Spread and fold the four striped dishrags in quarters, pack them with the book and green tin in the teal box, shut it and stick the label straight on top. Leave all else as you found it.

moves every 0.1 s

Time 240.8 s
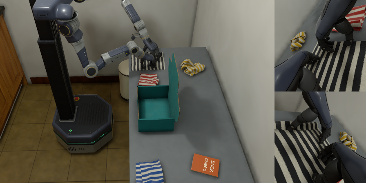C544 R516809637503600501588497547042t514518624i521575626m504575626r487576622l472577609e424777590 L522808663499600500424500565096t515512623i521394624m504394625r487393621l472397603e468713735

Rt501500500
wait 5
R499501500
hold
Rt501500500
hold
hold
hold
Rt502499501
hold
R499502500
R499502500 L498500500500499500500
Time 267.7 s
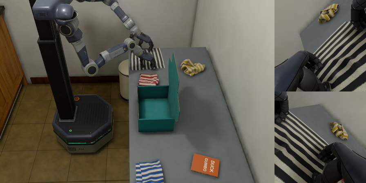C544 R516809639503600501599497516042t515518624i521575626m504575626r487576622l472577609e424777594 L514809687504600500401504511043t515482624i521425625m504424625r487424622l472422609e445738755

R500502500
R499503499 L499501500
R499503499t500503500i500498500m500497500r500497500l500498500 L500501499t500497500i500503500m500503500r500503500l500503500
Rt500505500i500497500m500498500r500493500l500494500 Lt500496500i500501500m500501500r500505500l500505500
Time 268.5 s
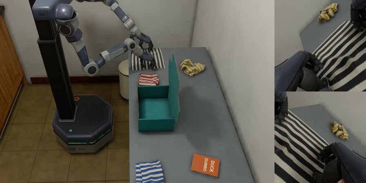C544 R516810639503600501599497516036t515521624i521571625m504572625r487570622l472572609e424777594 L515810687504600500401504511025t516470622i521431625m504428625r487430621l472428609e445739754

R499503499m500501500 L499501500t500497500m500503500r500504500l501504500
L499501500t500503501i500500501l500504500
L499502500t499504502r500503500l500503500
Lt499504502m500501501r500503500l500502500
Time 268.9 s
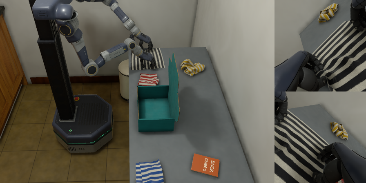C544 R516810639503600501599497516037t515521624i521573625m504573625r487573622l472575609e424777594 L515810687504600500401504511020t516468622i521434625m504431624r487434621l472433609e445739754

Rt500504500i500497500m500497500r500497500l501497500 Lt499504501r500502500l500502500
Ri500498500m500499500r500494500l501494500 L499503500t499505501r500499500l500499500
Rt500503500i500497500m500498500r500497500l500497500 Lt499507501i500498500m500499500r500496500l500496500
Rt500505499r500496500l500496500 Lt499508501i500497500r500494500l500494500
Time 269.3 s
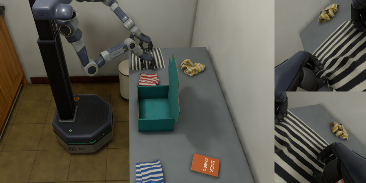C544 R516810639503600501599497516034t515522624i521570625m504571625r487569622l473571609e424777594 L515810687504600500401504511021t516468623i521434625m504432625r487434621l472432609e445739754

Rt500503500i500497500m500497500r500498500l500498500 Lt499505501i500499500m500499500r500499500l500499500
R499502500t500504500i500497500m500496500 L499502500t500500501i500502500m500501500r500505500l500505500
Rt500502500i500499500m501500500r500497500l500497500 Lt500494499i500505499m500503499
Rt501508499i500496499m500499500r500496500l500496500 Lt501490498i500507499
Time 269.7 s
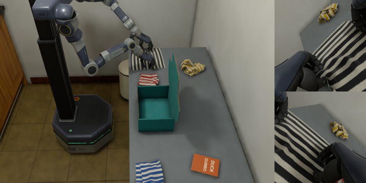C544 R516810639503600501599497516028t515525624i521567625m504568625r487566622l473568609e424777594 L515810687504600500401504511020t515469623i521435625m504432625r487436622l472434609e445739754

Rt500502500i500499500r500497500l500497500 Lm500503500
R500503499t501506499i500497500m500498500r500498500l500498500 Lr500501500l500501500
Rt500501500i500501500m500499500 Lt500500501r500502500l500502500
Rt501506499i500497499m500498500r500499500l500499500 L498502500t499503501l500503500
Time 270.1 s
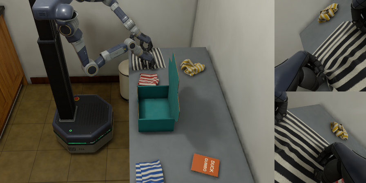C544 R516810639503600501599497516022t515529624i521565625m504567625r487563622l472565609e424777594 L515810687504600500401504511008t516460621i521439624m504435624r488438621l472436609e445739754

Rt501510498i499495499m500497499r500499500l500499500 Lt499505502i500499501r500502500
Rt501509498m500498499 L498503500t499505502
Rt500504500i500498500r500498500l500498500 Lt499506502i500498501m500500501r500501500
R499502500t499499501r500498500l500498500 Lr500501500l500501500
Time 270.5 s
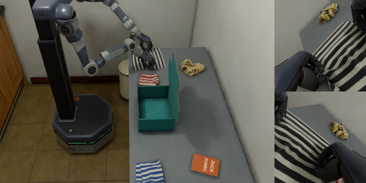C544 R517810639503600501599497516010t516537622i521561624m504565624r487561622l472563609e424777594 L515810687504600500401504511010t516462622i520439625m504436625r488440621l472438609e445739755

R499503500t499496502i500501501m500500501r500498500l500498500 L499503500r500501500
Rm500499501r500498500l500498500 L499503500r500501500
Rt500497501i500499500
Rt500498501m500498500r500498500l500498500 Lt499506502r500499500l500499500
Rt500499500i500498500 Lt499504502i500501501m500503501r500498500l500498500
Rt500504499i500496499m500497500 L498502500t500503501i501500500m500500501r500501500l501500500
Rt500508497i500494498m500497499r500499500 Lt500496499i500503499m500502499l500502500
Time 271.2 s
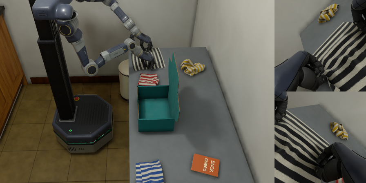C544 R517810639504600501599496516008t516537623i521559625m504562625r487558622l472560609e424777594 L515810687504600500401504511010t516463623i521439625m504437625r488440621l472438609e445739754

R498503499m500497499l500499500 Lt501490497i500507498m500504499r500503500l500503500
Rt500506498r500499500 L499503500t501490497
hold
R498503499 Lr500501500l500501500
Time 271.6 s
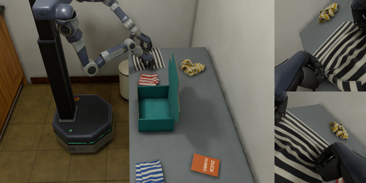C544 R517810639504600501599496516002t516542621i521557624m504560624r487557622l472559609e424777594 L515810687504600500401504511001t516458622i521443624m504440624r488443621l472441609e445739754

Lt500494498i500504499
Lr500501500l500501500
Rm500498500 Lm500502500l500501500
R499504500i500496499l500499500 Lt500494498r500501500
Rr500499500 Ll500501500
Lt500493498
Rt500505499 Li500505499r500501500
hold
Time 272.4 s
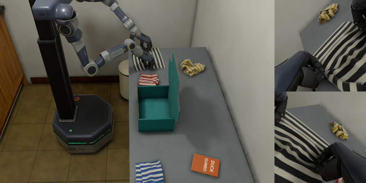C544 R517810639504600501599496516001t516542621i521557624m504559624r487556622l472558609e424777594 L515810687504600500401504511000t516457622i521443625m504441625r488445621l472443609e445739754

R498503499 Lm500503499l500501500
R498501499r500499500 L499500500t500492497r500501500
R498498499i499495499m500498500l500499500 L498497500i499506498
R498492499t500505498 L498492500
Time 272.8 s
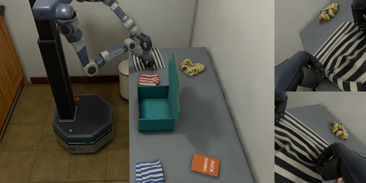C544 R516810639503600501599497516000t516542622i521557624m504559624r487555622l472557609e424777594 L515809687504600500401504511000t516457622i521443625m504442624r488446621l472444609e445739755

R498487500 L498487500500501500500l500501500
R497483500t501506498i500494498r500499500l501499500 L497483499
R496480499m500498499 L497480500
R496478499 L497478500e504486504
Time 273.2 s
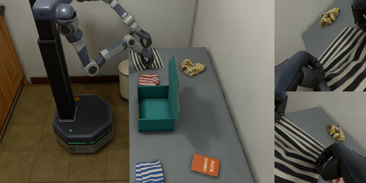C544 R515802639503600501599497516000t516542622i521557624m504558624r487554622l473556609e425777594 L514802687504600500401504512000t516457622i520443625m504442624r488446621l472444609e445736757

R495478500 L496478499
R494477500 L495477499
R493476499 L493477500
R492477499 L491477499
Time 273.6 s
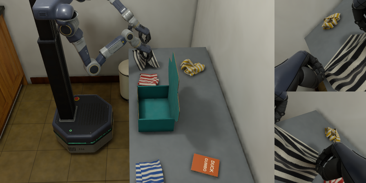C544 R513792639503600501599497516000t516542622i521557624m504558624r487554622l473556609e427776594 L511792687504600500401504512000t516457622i520443625m504443624r488446621l472445609e445731759

R491478499 L490477499e501486505
R489479499 L489479499
R488480499 L488481499
R487481499 L487481499m500501500
